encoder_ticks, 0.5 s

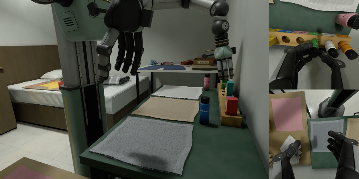R joints 122 42 -127 116 -77 27 51, 420 -264 1071, -25 -7 -97, -26 97 0, 78, tips 0 -49 145, 23 47 147, 0 47 147, -23 47 147. L joints 104 62 -123 105 -62 -8 56, 521 389 951, 17 4 -99, -26 97 0, 22, tips 0 19 145, 23 -13 145, 0 -21 147, -23 -12 145. Torso joints 823. Base. Camera 696 -539 1121, -61 75 -25, 78 62 -5
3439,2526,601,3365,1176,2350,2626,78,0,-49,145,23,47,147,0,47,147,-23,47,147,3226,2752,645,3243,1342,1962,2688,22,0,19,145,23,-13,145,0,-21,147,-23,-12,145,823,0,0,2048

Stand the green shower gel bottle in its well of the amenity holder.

3439,2526,601,3365,1176,2351,2626,79,0,-50,145,23,47,147,0,47,147,-23,47,147,3222,2752,644,3241,1346,1960,2686,26,0,21,145,23,-15,145,0,-23,147,-23,-13,145,823,0,0,2048
